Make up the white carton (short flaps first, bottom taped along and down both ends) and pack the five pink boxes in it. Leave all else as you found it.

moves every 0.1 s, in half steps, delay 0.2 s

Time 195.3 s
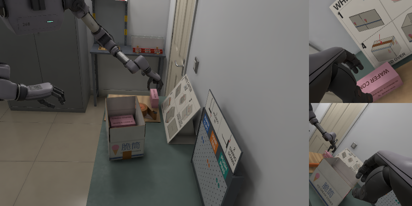C532 R409641464540587530570450551023t515528625i522565625m505566625r488566622l468567609e327635494 L518707628500600500401500487059t515490624i524417625m505416626r489460566l473462559e424637664

L500532500
L500530500
L500518500
hold
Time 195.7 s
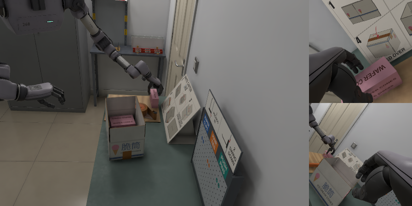C532 R409641464540587530570450551023t515528625i522565625m505566625r488566622l468567609e327635494 L519717628500600500401500487059t515490624i524417625m505416626r489460566l473462559e424641657

hold
Lt500499500i500502500m500502500
Lt500495500i500505500m500506500
Lt500492500i499509500m500509500
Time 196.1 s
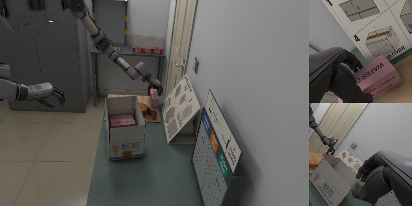C532 R409641464540587530570450551023t515528625i522565625m505566625r488566622l468567609e327635494 L519719628501600500401501487059t515490624i524417625m505416626r489460566l473462559e424642655

Lt500489500i499510500m500510500
Lt500491500i500505500m500506500
Lt500501500i500501500m500501500
Lt500496499i500502499m500502498r500500499l500500499
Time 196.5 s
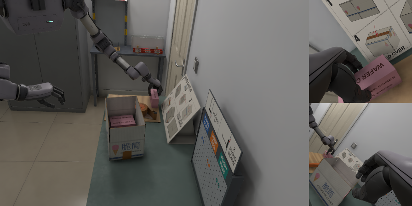C532 R409641464540587530570450551023t515528625i522565625m505566625r488566622l468567609e327635494 L519719628501600501401501487043t515484625i523425626m505425626r489460566l473462559e424642655

Lt500494498i500503499m500504498r500500497l500500497
Lt500493499m500503499
L500500500t500492499i500504500m500504500r500500497
Lr500500497l500500498
Ll500500498
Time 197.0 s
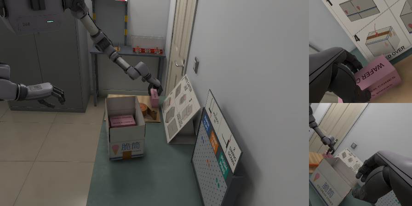C532 R409641464540587530570450551023t515528625i522565625m505566625r488566622l468567609e327635494 L519719628501600501401501487043t515483624i523426625m505425625r489460564l473462557e424642655

Lm500504499r500500497l500500498
hold
Lt501493500r500499498l500499498
hold
hold
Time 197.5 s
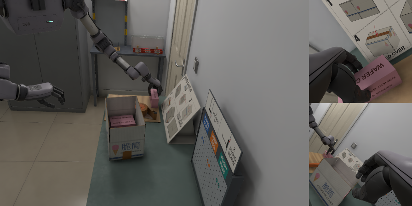C532 R409641464540587530570450551023t515528625i522565625m505566625r488566622l468567609e327635494 L519719628501600500401501487042t515483624i523426625m505426626r489460560l473463554e424642655

L497482499r500499499l500499499
L498458501
L501418502
L502382499500502500500
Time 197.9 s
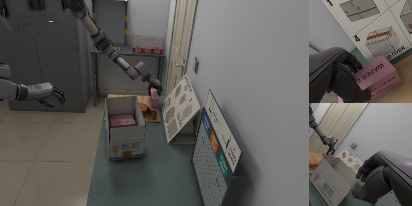C532 R409641463540587530570450551023t515528625i522565625m505566625r488566622l468567609e327635494 L519717628501600500401501487042t515483625i523426625m505426625r488459559l473461553e423642656

L498366487501508504500
L492372467501514509500
L481394433501522512500
L472416405502526513500
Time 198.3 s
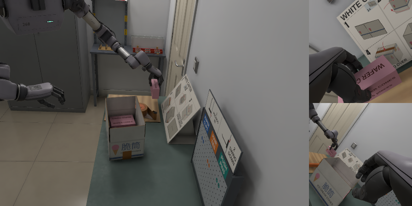C532 R409641464540587530570450551023t515528625i522565625m505566625r488566622l468567609e327635494 L519699628501600501401501488042t515483625i523426625m505426625r488458558l472461552e428630671

L465430388502530513500
L467436383499532513500
L465440381498532511500
L464442379498534508500
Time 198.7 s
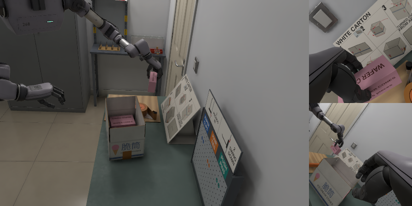C532 R409641463540587530570450551023t515528625i522565625m505566625r488566622l468567609e327635494 L513676609492600503401492507042t515483625i523426625m505426625r488458558l472461552e435626670

L464450379498536508500
L464458375497540507500
L463476373496540505500
L460490373497540502500
